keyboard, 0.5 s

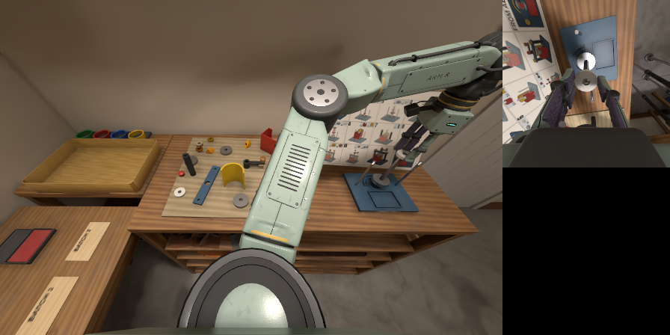R 472 345 371, 0 100 0, -22 0 -98, 38. Base. Head 0 49. Camera 1338, 0 75 66, 100 0 0

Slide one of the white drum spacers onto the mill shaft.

> f64 s1 x8
